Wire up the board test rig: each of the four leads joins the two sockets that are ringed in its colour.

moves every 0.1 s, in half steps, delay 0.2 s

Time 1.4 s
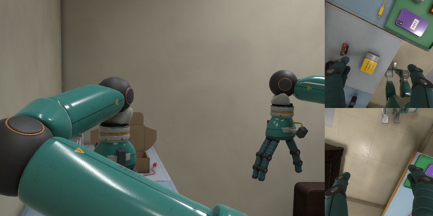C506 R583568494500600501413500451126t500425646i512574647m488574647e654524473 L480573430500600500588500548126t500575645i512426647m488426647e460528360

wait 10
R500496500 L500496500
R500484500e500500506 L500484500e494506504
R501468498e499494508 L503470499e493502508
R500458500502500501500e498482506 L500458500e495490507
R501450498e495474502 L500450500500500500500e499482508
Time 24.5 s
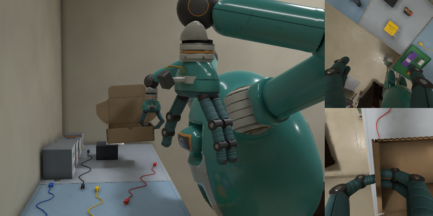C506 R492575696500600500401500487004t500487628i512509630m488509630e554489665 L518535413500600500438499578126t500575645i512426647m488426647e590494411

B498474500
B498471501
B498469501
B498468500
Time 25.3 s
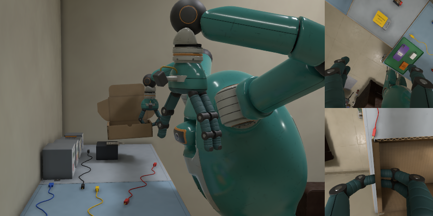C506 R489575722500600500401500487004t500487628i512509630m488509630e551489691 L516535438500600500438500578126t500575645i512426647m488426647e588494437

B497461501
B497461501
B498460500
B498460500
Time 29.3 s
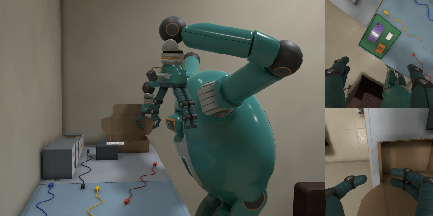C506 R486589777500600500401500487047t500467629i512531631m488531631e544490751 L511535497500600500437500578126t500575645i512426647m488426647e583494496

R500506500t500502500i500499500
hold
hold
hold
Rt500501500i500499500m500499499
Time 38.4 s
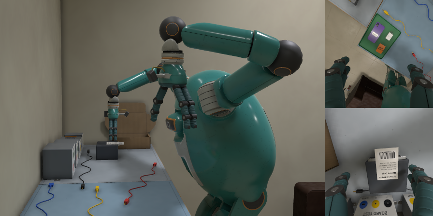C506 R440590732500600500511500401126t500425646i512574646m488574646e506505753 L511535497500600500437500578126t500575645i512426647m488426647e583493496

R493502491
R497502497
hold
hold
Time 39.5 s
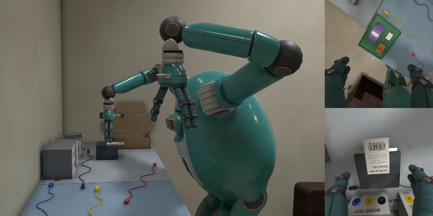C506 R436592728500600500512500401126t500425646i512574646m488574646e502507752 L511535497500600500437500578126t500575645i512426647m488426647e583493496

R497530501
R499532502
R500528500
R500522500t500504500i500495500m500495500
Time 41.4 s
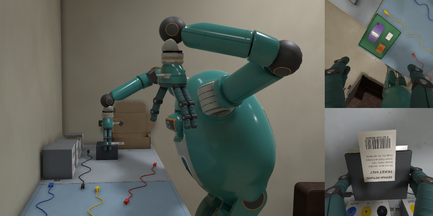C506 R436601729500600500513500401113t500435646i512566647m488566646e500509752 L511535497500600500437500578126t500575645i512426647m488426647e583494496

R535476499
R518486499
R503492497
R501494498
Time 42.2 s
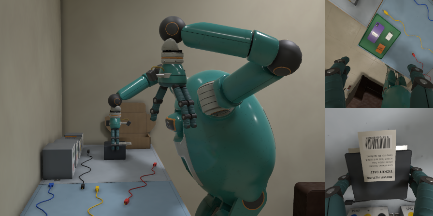C506 R445601729500600500513500401113t500435646i512566647m488566647e506507754 L511535497500600500437500578126t500575645i512426647m488426647e583493496

hold
R499500497t500525503i500479503m500479503
R500500500t500501500i500500501m500500501
Rt500499500i500502500m500502500
Rt500498500i500503500m500503500
R501496498t500497500i500503500m500503500
R503492499t500492500i500506500m500506500
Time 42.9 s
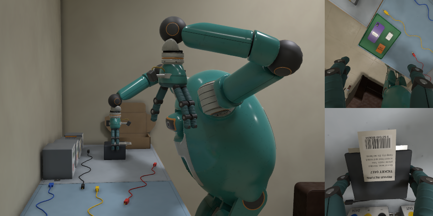C506 R445601729500600500513500401119t500432646i512568646m488568646e506507754 L511535497500600500437500578126t500575645i512426647m488426647e583493496

R502482501t500492499
R502470501
R502462501t500499500
R502462501
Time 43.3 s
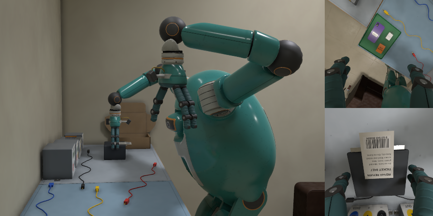C506 R445597729500600500513500401126t500424645i512574646m488574646e507505754 L511535497500600500437500578126t500575645i512426647m488426647e583493496

R500470500
R500480500
hold
hold
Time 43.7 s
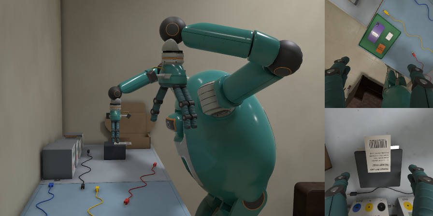C506 R445591730500600500513500401126t500424645i512574646m488574646e510504754 L511535497500600500437500578126t500575645i512426647m488426647e583493496

hold
R491490507500502500500t500509500i500491500m500491500
R482482517500508500500t500512500i500487500m500487500
R475484524500526500500t500511500i500488500m500488500
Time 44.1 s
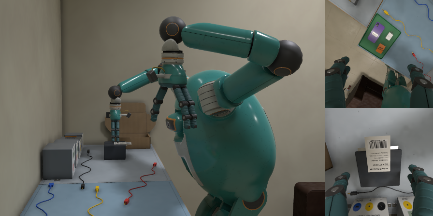C506 R444590730500600500513500401126t500426646i512573647m488573647e510504754 L511535497500600500437500578126t500575645i512426647m488426647e583493496

R472490527500546500500t500506500i500501500m500501500
R467494532500560500500t500509502i500493502m500493502
R467496534500564500500t500498500i500497500m500497500
R467500534502564501500t500500499i500497499m500497499
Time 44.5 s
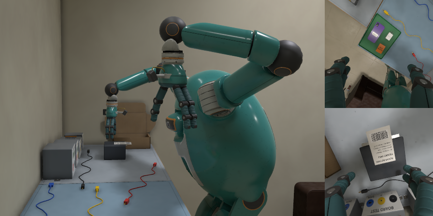C506 R438587736500600500482500402109t500438646i512564647m488564647e507505753 L511535497500600500437500578126t500575645i512426647m488426647e583493496

R466502536502564501500t500500499i500499499m500499499
R466504536502564501500t500518501i500489501m500489501
R467506534500566500500t500501500i500499500m500499500
R467510534500566500500t500511501i500490501m500490501
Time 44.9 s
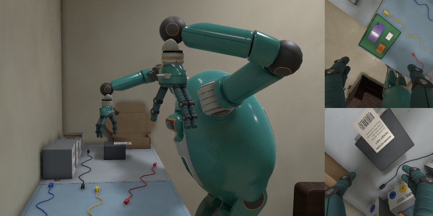C506 R431588744500600500438500421099t500442646i512558647m488558647e502507752 L511535497500600500437500578126t500575645i512426647m488426647e583493496

R467514534501566503500t500492498i500505499m500505499
R467518532502564501500e469514487
R468520530502562501500e467516486
R469526528502548501500e467520486
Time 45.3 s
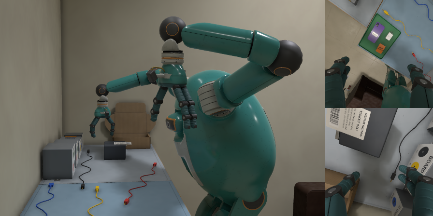C506 R424591751501600500408500460096t500443646i512556647m488556647e496511750 L511535497500600500437500578126t500575645i512426647m488426647e583493496

R473536528502530501500t500499500e471526486
R478536521499514502500e475522488
R489536511500504500500
R496522505
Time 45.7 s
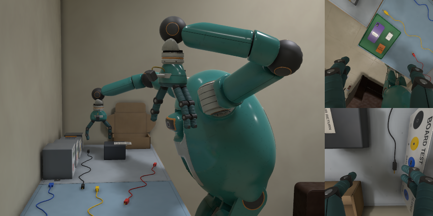C506 R418598756500600499401500485102t500440645i512559647m488559647e489516747 L511535497500600500437500578126t500575645i512426647m488426647e583493496

R499512502
hold
R500502500
hold
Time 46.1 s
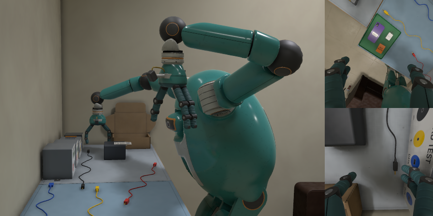C506 R417601757500600500401500485102t500440645i512559647m488559647e487518747 L511535497500600500437500578126t500575645i512426647m488426647e583493496

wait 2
R494508498
R490516498500498500500
R488526497
R489530500
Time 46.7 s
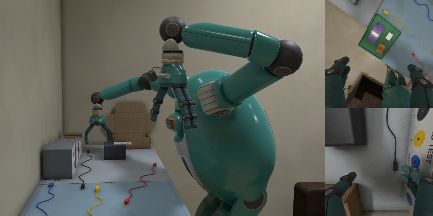C506 R417602757500600500401500485102t500440645i512559647m488559647e486519746 L511535497500600500437500578126t500575645i512426647m488426647e583493496

R492534499
R496534500
R496530498
R498524499
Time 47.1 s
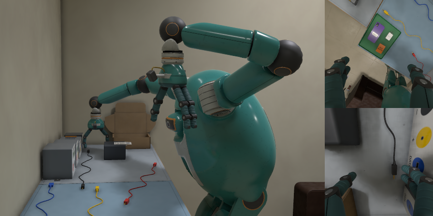C506 R415609757501600500401500484102t500440645i512559647m488559647e483524744 L511535497500600500437500578126t500575645i512426647m488426647e583493496

R500516500500498500500
R499508502
R500504500
hold
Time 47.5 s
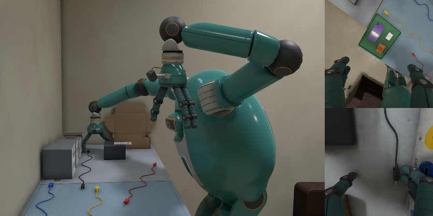C506 R414613757500600500401500483102t500440645i512559647m488559647e482526743 L511535497500600500437500578126t500575645i512426647m488426647e583493496

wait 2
Rt500505500i500497500m500497500
Rt500520501i500486501m500486501
Rt500537497i500472500m500473500
Rt500544493i500465498m500465498
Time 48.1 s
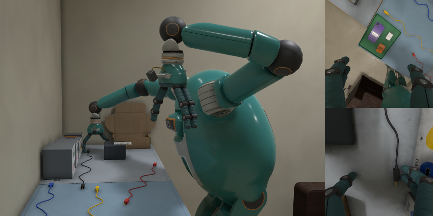C506 R414614757500600500401500483099t500442645i512558647m488558647e482526743 L511535497500600500437500578126t500575645i512426647m488426647e583493496

Rt500529493i500474497m500474497
Rt500476501i500516499m500515499
R500502500t500469505i500521501m500521501
Rt500471504
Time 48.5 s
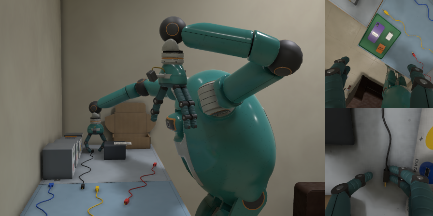C506 R415614757500600500401500483025t500484640i512526645m488526645e482526743 L511535497500600500437500578126t500575645i512426647m488426647e583493496

R499506497t500494500i500507500m500507500
R498508499
Rt500505496i500496495m500496495
R501508498t500505495i500495495m500495495
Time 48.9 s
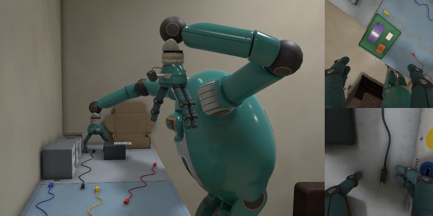C506 R415614757500600500401500483075t500453646i512545647m488545647e482526743 L511535497500600500437500578126t500575645i512426647m488426647e583493496

R501510498t500511499i500491499m500491500
R500508500t500526493i500480496m500480497
R502510501t500538485i500471492m500470492
R504514500t500535483i500472490m500469490
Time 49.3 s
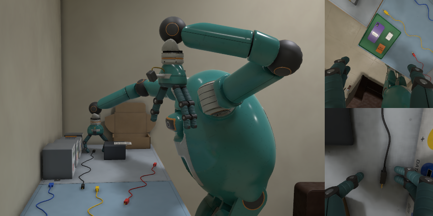C506 R414615756500600500401500483062t500461643i512539643m488540643e482527743 L511535497500600500437500578126t500575645i512426647m488426647e583493496

R503514499t500518489i500483493m500481493
R498508499t500472506i500511494m500511493
R500508500t500475499i500512493m500512493
R500510500t500475498i500513492m500513492
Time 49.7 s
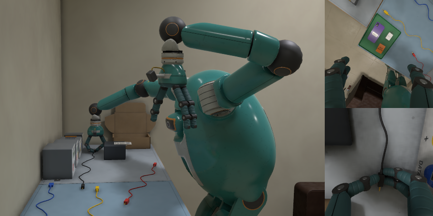C506 R414616756500600500401500483006t500492630i512516636m488516637e481528743 L511535497500600500437500578126t500575645i512426647m488426647e583493496

Rt500485498i500505498m500505498
Rt500491501i500500501m500500501
R500500500t500495500i500497502m500497502
Rt500510500i500496501m500496501
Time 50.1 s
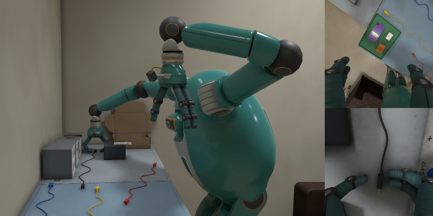C506 R415618756500600500401500483043t500466630i512527629m488527629e481528743 L511535497500600500437500578126t500575645i512426647m488426647e583493496

R500502500t500513499i500495500m500495500
Rt500508498i500496498m500495498
Rt500514493i500486494m500486494
Rt500520488i500480490m500480490
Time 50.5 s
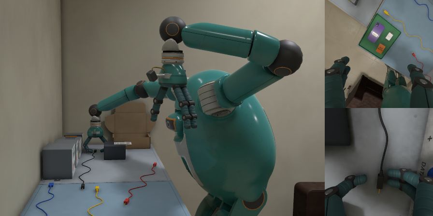C506 R415618756500600500401500483032t500473630i512523630m488523630e481529743 L511535497500600500437500578126t500575645i512426647m488426647e583493496

Rt500521489i500481491m500482491
Rt500495505i500508505m500509505
Rt500492506i500514507m500511506
Rt500489507i500516507m500513506
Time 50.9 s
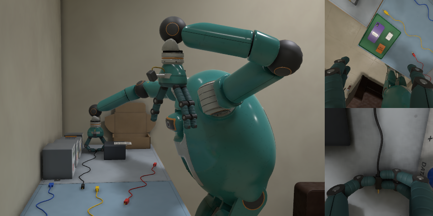C506 R415618756500600500401500483008t500485624i512509625m488512626e481529743 L511535497500600500437500578126t500575645i512426647m488426647e583493496

Rt500494503i500508502m500507502
Rt500499500i500502500m500502500
Rm500499500
Ri500499500
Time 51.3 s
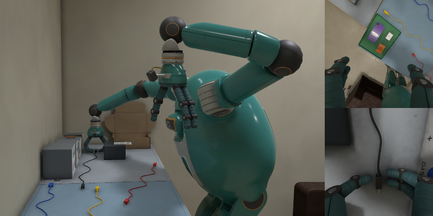C506 R415618756500600500401500483029t500476630i512523631m488523631e481528743 L511535497500600500437500578126t500575645i512426647m488426647e583493496

Ri500499500
R500502500500502500500i500499500m500499500
R500502500500504500500i500499500
R500502500500504500500
R500502500500504500500
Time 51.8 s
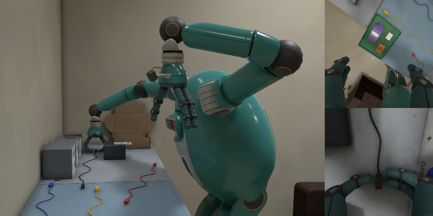C506 R414618756500600500401500485027t500477629i512522631m488521631e481529743 L511535497500600500437500578126t500575645i512426647m488426647e583493496

R500502500500504500500t500505500i500495500m500495500
R502504501
Ri500495500m500495500
Rt500503500i500495500m500495500
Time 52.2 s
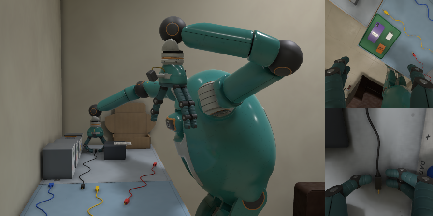C506 R414618756500600500401500487021t500480629i512519630m488518630e481529743 L511535497500600500437500578126t500575645i512426647m488426647e583493496

Ri500495500m500495500
Rt500503500
Rt500503500i500496500m500496500
Rt500504501i500496501m500496501
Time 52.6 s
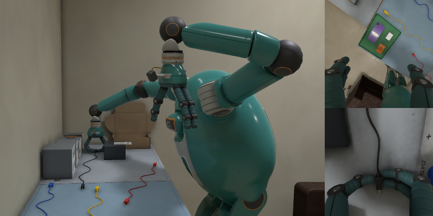C506 R415618756500600500401500487013t500483629i512513630m488513630e481529743 L511535497500600500437500578126t500575645i512426647m488426647e583493496

Ri500496501m500496501
Rt500499500i500496500m500501500
Rt500508495i500494496m500493496
R501498498t500517488i500487491m500486491
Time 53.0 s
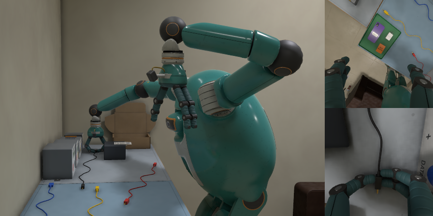C506 R415618756500600500401500487008t500485630i512510631m488511631e481528743 L511535497500600500437500578126t500575645i512426647m488426647e583493496

R500482496500496500500t500523482i500483487m500481487
R499468491500482500500t500523482i500482488m500480487
R501464487500462500500t500523483
R504468480500448500500m500479487
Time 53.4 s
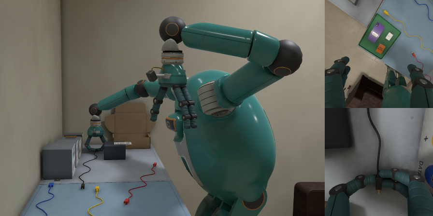C506 R415615755500600500402500481005t500487629i512508628m488511630e482526744 L511535497500600500437500578126t500575645i512426647m488426647e583493496

R504468474500438500500t500523482i500483489e512470507
R505474467498436499500i500482489m500478486
R504478465498436499500
R504482463500436500500
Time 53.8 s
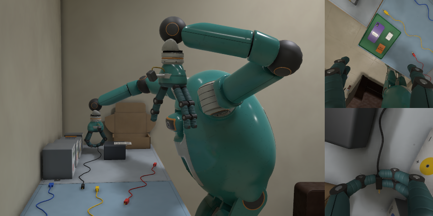C506 R416608750500600500419500442005t500487629i512508629m488511631e485521745 L511535497500600500437500578126t500575645i512426647m488426647e583494496

R507486462501434498500
R506490459499434497500
R504494458498436499500
R504496458500436500500
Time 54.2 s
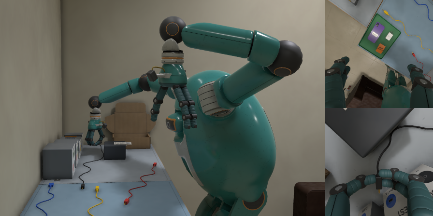C506 R417605742500600500456500410005t500487629i512508629m488511631e486519746 L511535497500600500437500578126t500575645i512426647m488426647e583494496

R501498460500436500500
R500502457500442500500e490498494
R499508454500458500500e489496491
R496512457500474500500
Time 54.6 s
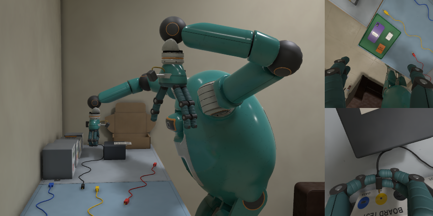C506 R417604733500600500501500400005t500487629i512508629m488511631e486519746 L511535497500600500437500578126t500575645i512426647m488426647e583494496

R491518464
R490518477498498499500
R491510490
R496504498
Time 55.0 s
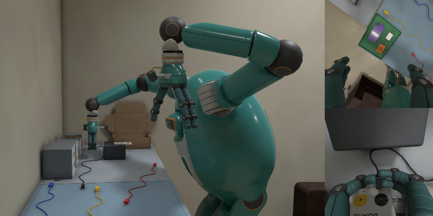C506 R416608725500600500513500401005t500487629i512508629m488511631e482520743 L511535497500600500437500578126t500575645i512426647m488426647e583493496

hold
R500502500
hold
hold
hold
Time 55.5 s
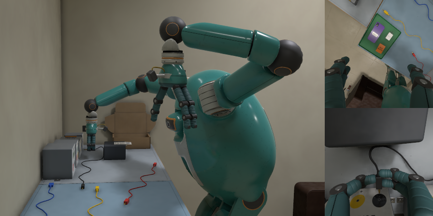C506 R415608725500600500513500401005t500487629i512508629m488511631e482521743 L511535497500600500437500578126t500575645i512426647m488426647e583493496

R494500500501500503500
R489502500500500504500
R486504498
R485504500498498504500
R484502498
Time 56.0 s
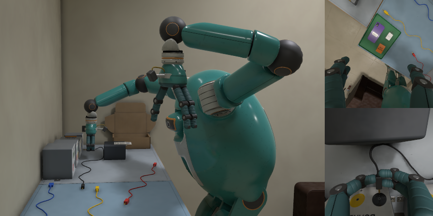C506 R413609725498600500513500401005t500487629i512508629m488511631e481522742 L511535497500600500437500578126t500575645i512426647m488426647e583493496

R486500498
R486500498
R484498498
R482498497
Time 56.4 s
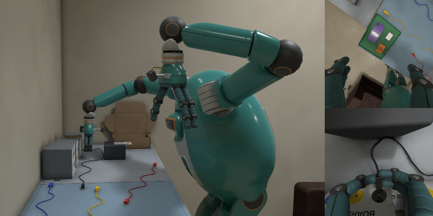C506 R410609724497600499513500401005t500487629i512508629m488511631e479523741 L511535497500600500437500578126t500575645i512426647m488426647e583493496

R482500497
R478498495
R477498497
R474498496
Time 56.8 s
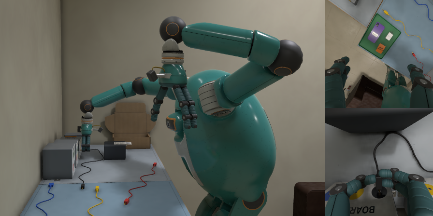C506 R407609724498600499513500401005t500487629i512508629m488511631e477524739 L511535497500600500437500578126t500575645i512426647m488426647e583493496

R470498494
R474498496
R474498496
R472498495
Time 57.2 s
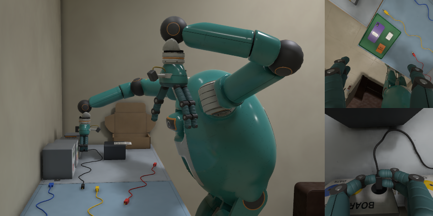C506 R405609724499600499513500401005t500487629i512508629m488511631e475526737 L512535497500600500437499578126t500575645i512426647m488426647e583493496

hold
hold
R482500497
R492500499
R498500499
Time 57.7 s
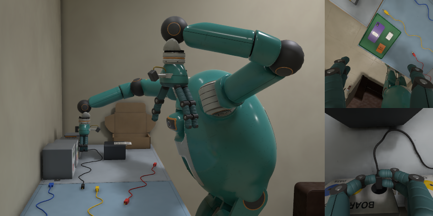C506 R405609724498600500514500401005t500487629i512508629m488511631e475526737 L512535497500600500437499578126t500575645i512426647m488426647e583493496

R503500499
R503500499
hold
Rt500524480i500482488m500477485
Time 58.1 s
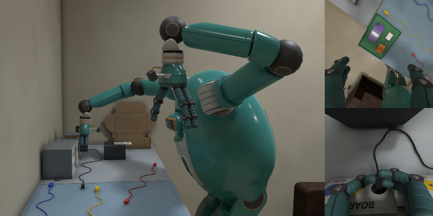C506 R406609724497600499514500401005t500487629i512507629m488511631e476525739 L511535497500600500437500578126t500575645i512426647m488426647e583493496

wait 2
Rt500522483i500484490m500480487
Rt500512491i500494496m500490493
R502500501t500499498i500506500m500503498
R500500500t500493500i500511501m500507499
Rt500492500i500512501m500508499
Rt500493501i500509502m500507500
Rt500497501i500503501m500503501
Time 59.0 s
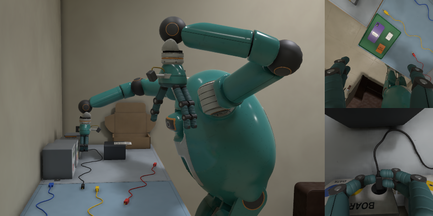C506 R406609724497600499514499401013t500484629i512514629m488515630e476525738 L511535497500600500437500578126t500575645i512426647m488426647e583493496

Rt500500501
R500498500t500498500i500502500m500502500
R505484498m500502500
R512470492501498498500
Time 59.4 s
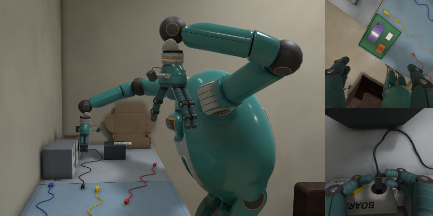C506 R406609724497600499513500401023t500479630i512519631m488520631e476525739 L511535497500600500437500578126t500575645i512426647m488426647e583493496

R523466470502494496500
R534472445502488494500
R540484423502474496500e502480501
R541494411499462497500e497484497
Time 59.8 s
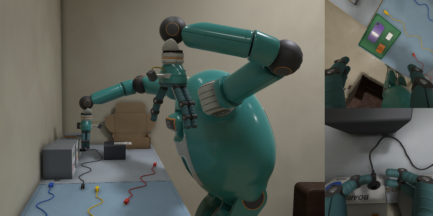C506 R410603718499600500518500402027t500477630i512521631m488521631e478521740 L511535497500600500437500578126t500575645i512426647m488426647e583493496

R542498407499456497500
R541500405498454499500
R541500405500452500500
R541500405500452500500
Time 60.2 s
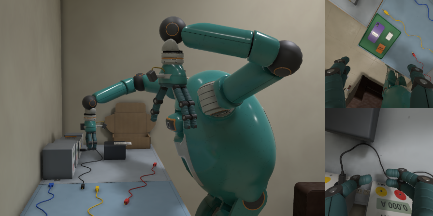C506 R419602698500600500547500412027t500477630i512521631m488521631e477519739 L511535497500600500437500578126t500575645i512426647m488426647e583494496

R541500406498454499500
R542500407499454497500e470504468
R542500407500454500500e465502460
R541500405500454500500
